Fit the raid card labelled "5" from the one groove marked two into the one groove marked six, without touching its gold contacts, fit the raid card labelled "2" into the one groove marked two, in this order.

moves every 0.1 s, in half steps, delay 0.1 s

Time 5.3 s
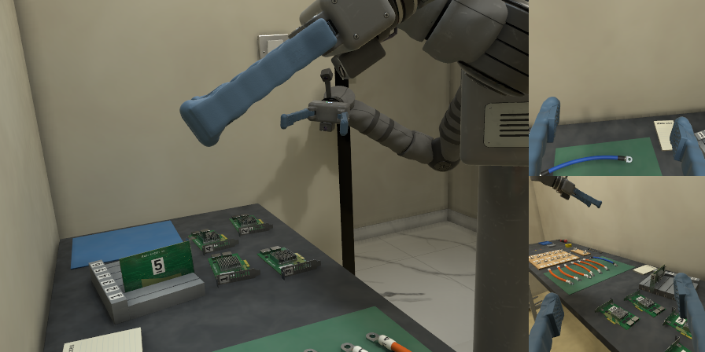C514 R524536518462507408408487536124e621573582 L484510353414550489490505599124e506451432

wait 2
L499498499494502500500
L497494497487506498500
L493490495478510496500
L492486494466516493500
L488482492455522489500
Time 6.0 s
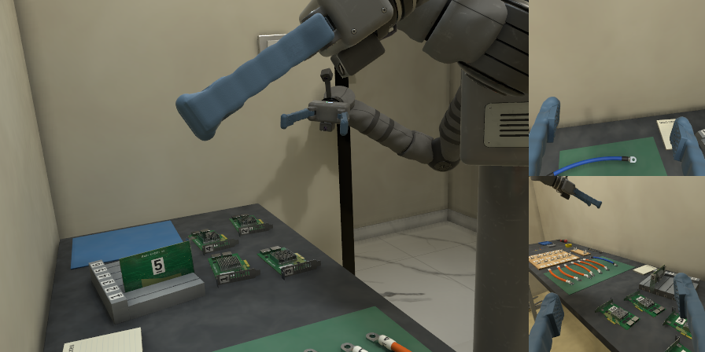C514 R524536518462507408408487536124e621573582 L483509352414550488493513599124e505453433

L485478492445528487500
L479474495437534484500
L475468496427538482500e482546527
L469466501418544477500e481554533
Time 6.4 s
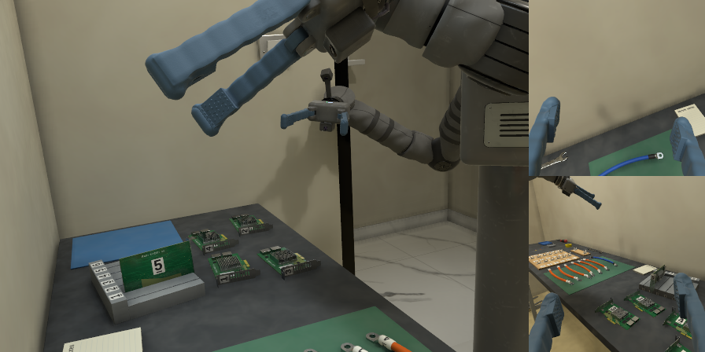C514 R524536518462507408408487536124e621573582 L481506351415551486507538592124e502458435

L466466507408552475500e480562534
L458466513401558471500e480572534
L454466520395564468500e481578536
L446468530390570465500e483584537
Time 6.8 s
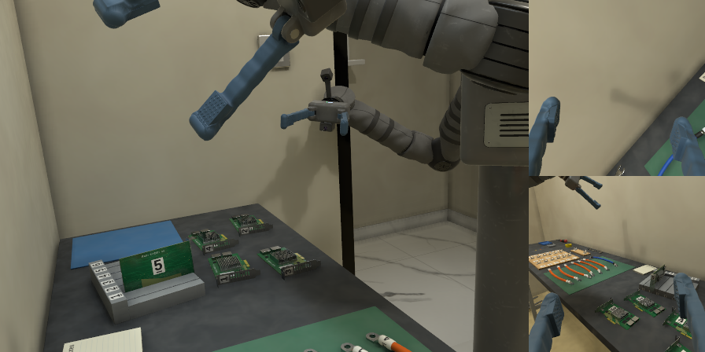C514 R524536518462507408408487536124e621573582 L476500352417553483535573558124e499468441

L440474541386576463500e487590539
L434480552383582460500e489598539
L430490563380588457500e494602538
L428500573379594453500e499606538
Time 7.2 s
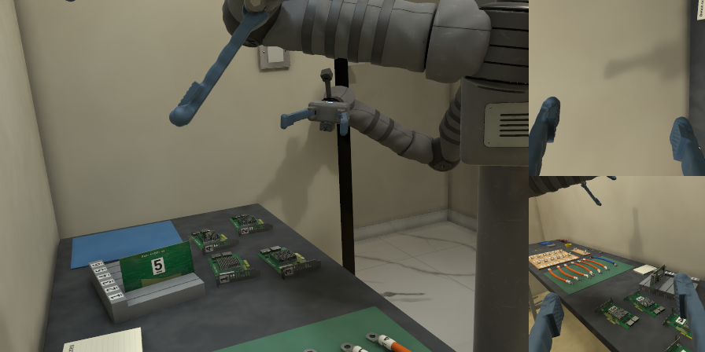C514 R524536518462507408408487536124e621573582 L467496358420557481560579486124e497482447

L426512583379600450500e505608536
L426524594380604447500e511610536
L427538601381608446500e517612533
L431552608385612445500e524614532
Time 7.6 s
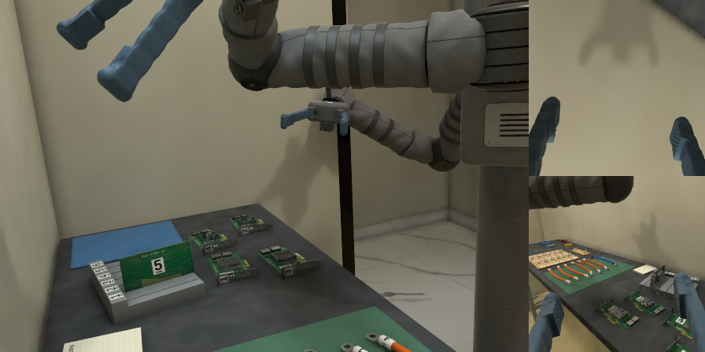C514 R524536518462507408408487536124e621573582 L456496371426564481546528415124e498500453

L438566613390614443500e528612528
L445578615395616444500e533610527
L450588618400618442500e540606526
L459598618407618444500e543602523
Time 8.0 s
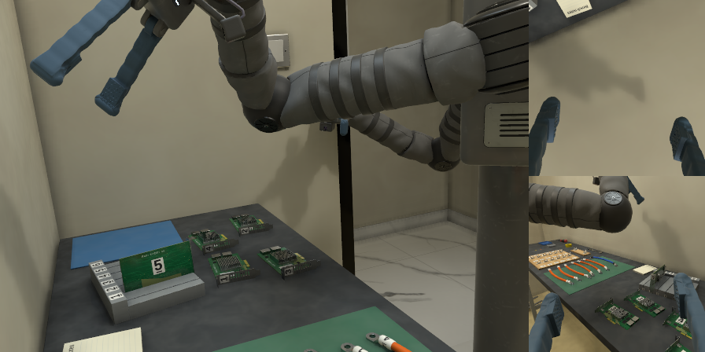C514 R524536518463507408408487536124e621573582 L445507392435574480475456414124e504523459

L468606617414618443500e547596522
L479612614421616445500e550590520
L489616610429612445500e551584518
L496616603436608447500e552578515
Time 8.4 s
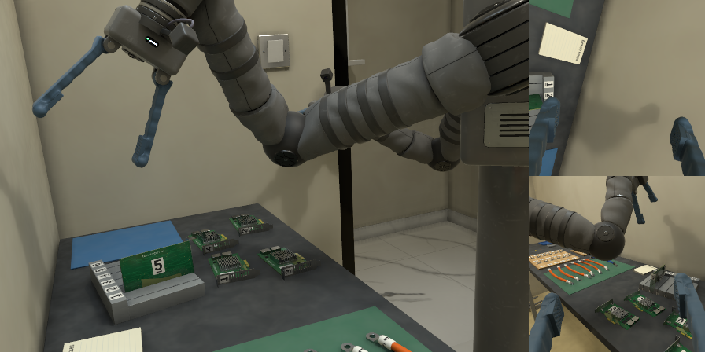C514 R524536518463507408408487536124e621573582 L441522408445581480425441468124e509535461

L504614596442602450500e552572513
L511610590450596454500e550564511
L514604581455588457500e549558510
L519594572464580460500
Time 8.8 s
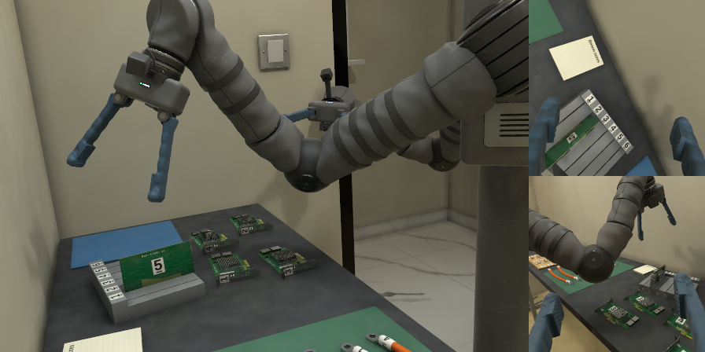C514 R524536518463507408408487536124e621573582 L442543426458588478415469542124e520550463

L521586562469572463500
L523574552475562469500
L522564545479552473500
L518550535484542479500
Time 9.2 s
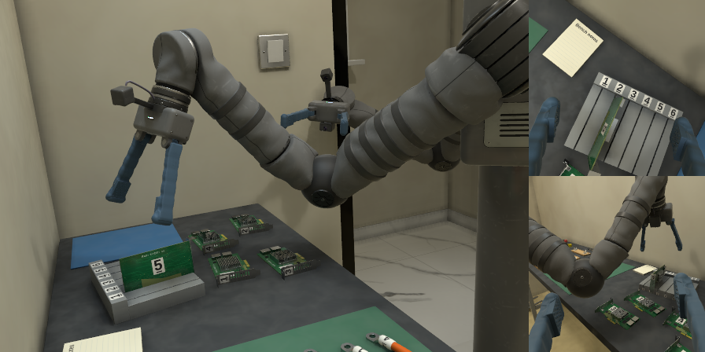C514 R524536518463507408408487536124e621573582 L445556436466591476435496576124e526556463

L513538526488532484500
L509524516493520490500
L505514509
L503506503500504497500
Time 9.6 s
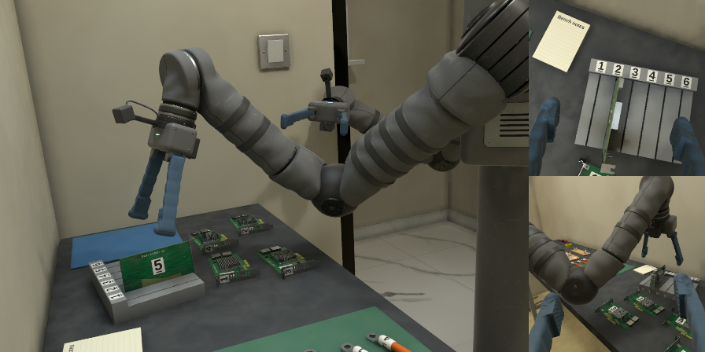C514 R524536518463507408408487536124e621573582 L447562440469592475449506586124e528559463

hold
L500500500
hold
hold
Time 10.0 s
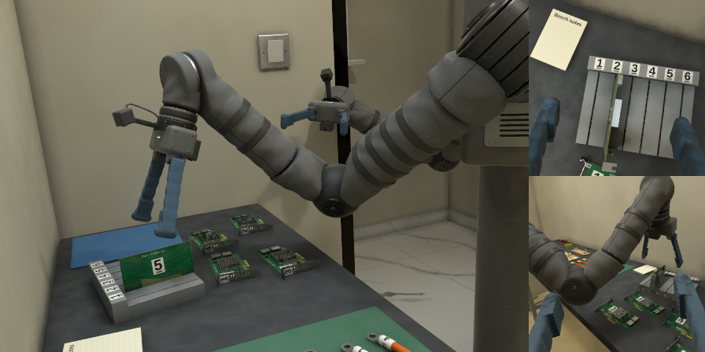C514 R524536518463507408408487536124e621573582 L448563440470592476451507587124e529559463

R495506494502502496497
R486512488502504493493
R472524474505508485500
R458536462507512478490
R444546453510516469500
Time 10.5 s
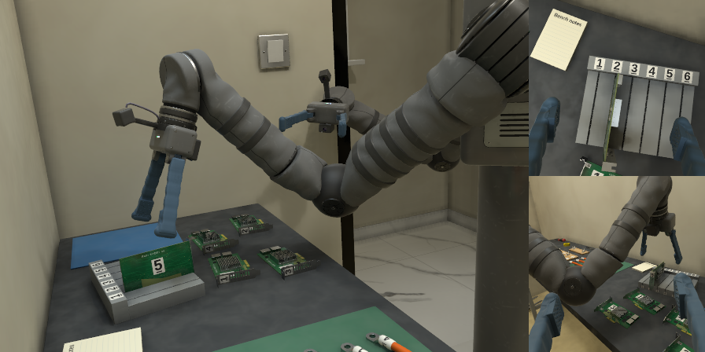C514 R522538516461509408408490538124e620573582 L448563440470592476451507587124e529559463

R436554447513520464496
R433558447516522461500
R435560449518522460497e434490484
R436558453520522460500e429486484
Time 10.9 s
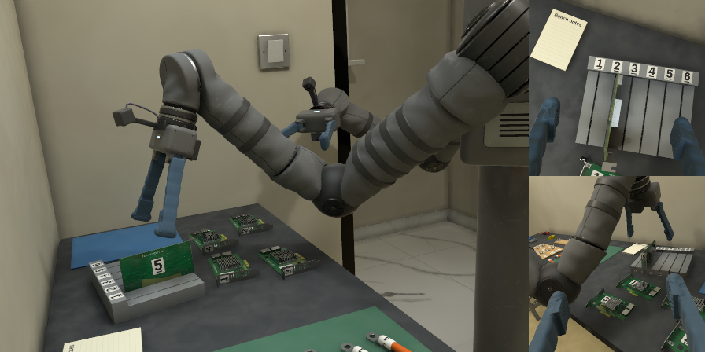C514 R512546509456522413411505546110e612572581 L448563440470592476451507587124e529559463

R437558457522522459496e423480483
R439554466523522460500e419474487
R443554470525522462496
R446550476526520463500
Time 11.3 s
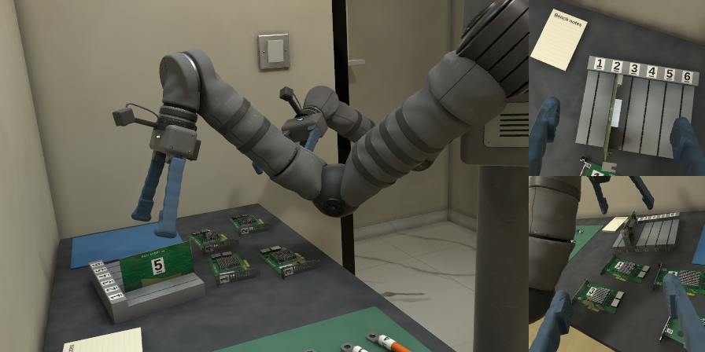C514 R502555502454541421420519557103e600570579 L448563440470592476451507587124e529559463

R450550480527520465497
R453546486529520466500
R456544494530520465500
R460540501531520466500
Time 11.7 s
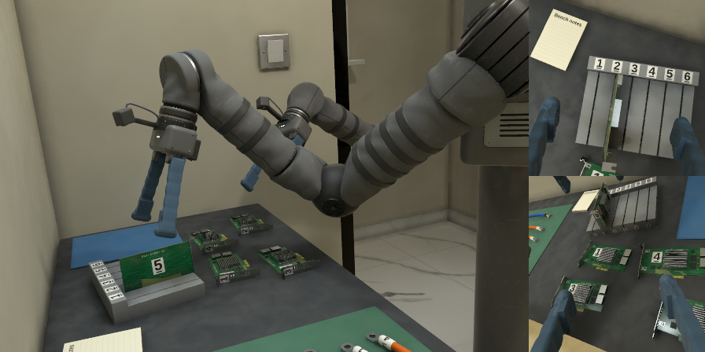C514 R493564498457563435434527570096e583561577 L448563440470592476451507587124e529559463

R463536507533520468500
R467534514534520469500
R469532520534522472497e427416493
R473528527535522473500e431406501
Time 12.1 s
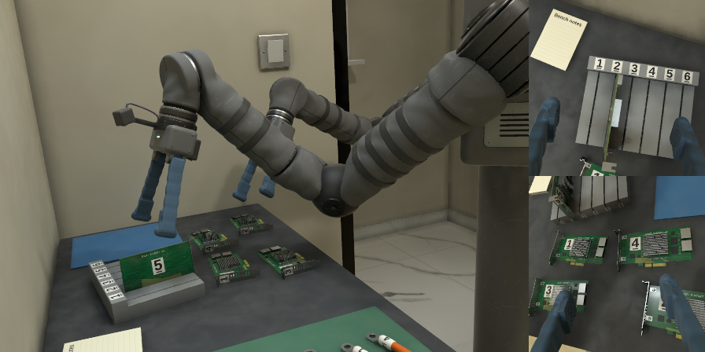C514 R487570499464580452447525581096e571550575 L448563440470592476451507587124e529559463

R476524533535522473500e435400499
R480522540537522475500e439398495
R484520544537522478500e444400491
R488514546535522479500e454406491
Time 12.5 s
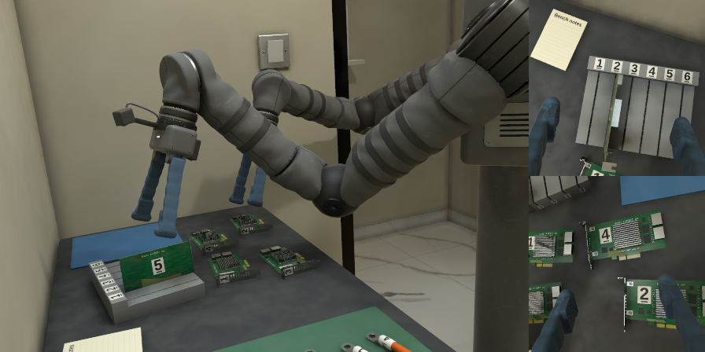C514 R483574504472591469459518590093e563538575 L448563440470592476451507587124e529559463

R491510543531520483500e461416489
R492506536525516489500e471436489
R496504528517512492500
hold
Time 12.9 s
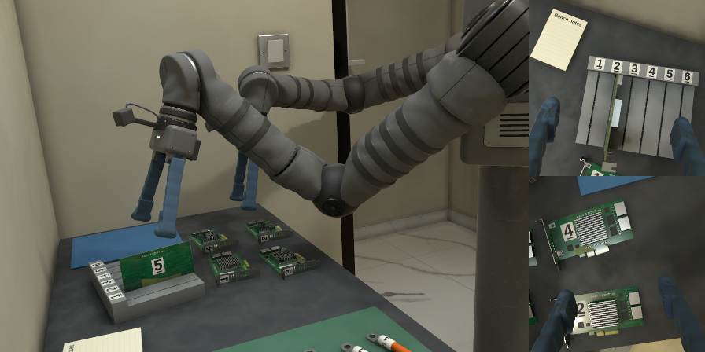C514 R481577512480597490472504596093e556523574 L448563440470592476451507587124e529559463

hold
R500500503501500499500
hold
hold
